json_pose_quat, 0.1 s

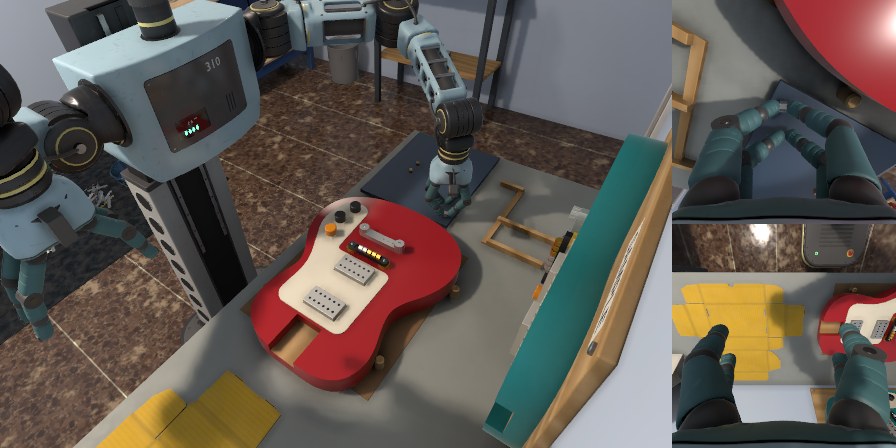R 354 -361 321, 0 0 -100, 0 100 0, 112, tips 19 -66 131, 19 66 131, -19 66 131, -19 -66 131. L 512 259 30, -1 1 -100, -88 -47 0, 5, tips 18 10 130, 19 -12 131, -19 -6 130, -19 9 130. Base. Camera 776 -415 684, -47 53 -71, 80 60 -7
{"right": {"position": [0.354, -0.361, 0.321], "rotation": [0.001, 0.000, -1.000, -0.001], "gripper": 0.112, "thumb": [0.019, -0.066, 0.131], "index": [0.019, 0.066, 0.131], "middle": [-0.019, 0.066, 0.131], "ring": [-0.019, -0.066, 0.131]}, "left": {"position": [0.512, 0.259, 0.030], "rotation": [0.004, -0.856, 0.517, 0.007], "gripper": 0.005, "thumb": [0.018, 0.010, 0.130], "index": [0.019, -0.012, 0.131], "middle": [-0.019, -0.006, 0.130], "ring": [-0.019, 0.009, 0.130]}, "base": [0.000, 0.000, 0.000]}

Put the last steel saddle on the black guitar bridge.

{"left": {"position": [0.504, 0.291, 0.037], "gripper": 0.000, "thumb": [0.018, 0.008, 0.130], "index": [0.019, -0.009, 0.130]}}
